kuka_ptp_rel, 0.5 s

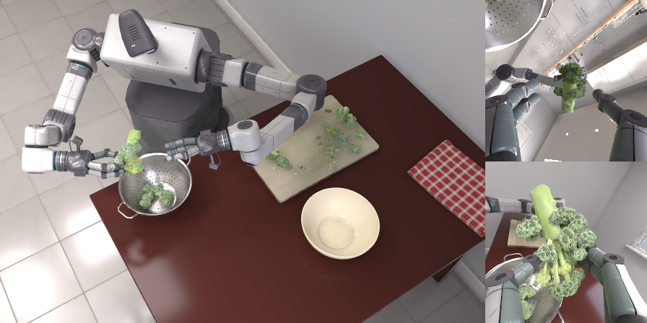R joints 101 1 -20 74 105 -85 27, 721 100 320, -26 96 -10, 86 28 44, 43, tips 0 -41 145, 12 17 147, -12 22 146. L joints -20 97 60 110 -14 42 -16, 651 228 316, 42 -90 -13, 73 25 64, 81, tips 0 50 145, 12 -49 146, -12 -49 147. Torso joints 26. Camera 1453 614 1587, -54 -11 -83, -23 97 2

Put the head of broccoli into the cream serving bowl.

R: PTP_REL {A1 0.01, A2 -0.03, A3 -0.04, A4 0.05, A5 -0.03, A6 0.03, A7 0.05}
R: GRIP(27.9)
L: PTP_REL {A1 -3.24, A2 4.23, A3 0.58, A4 1.23, A5 10.39, A6 -6.12, A7 -7.65}
L: GRIP(81.2)
